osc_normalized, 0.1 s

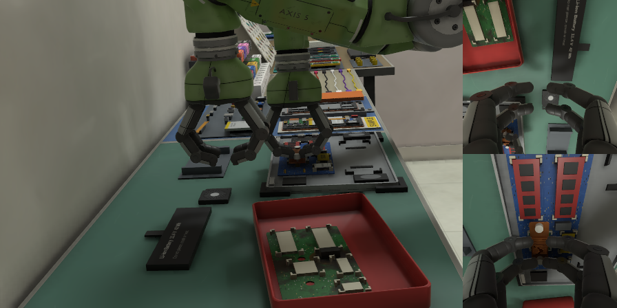R 430 89 21, 0 13 -99, -100 1 0, 17, tips 19 -16 129, 18 16 130, -18 11 130, -18 -11 130. L 529 268 76, 0 0 -100, 100 -1 0, 18, tips 18 17 131, 18 -17 130, -18 -17 130, -18 17 130. Base. Camera 419 1044 324, 12 -95 -29, -99 -10 -8

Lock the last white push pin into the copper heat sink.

[0.000, 0.000, -0.004, -0.016, 0.001, 0.000, 0.97, 0.000, 0.000, 0.000, 0.000, 0.000, 0.000, 0.000, 0.000, 0.000, 0.000, 0.000, 0.000, 0.000, 0.000, 0.000, 0.000, 0.000, 0.000, 0.71, 0.000, 0.000, 0.000, 0.000, 0.000, 0.000, 0.000, 0.000, 0.000, 0.000, 0.000, 0.000, 0.000, 0.000, 0.000]
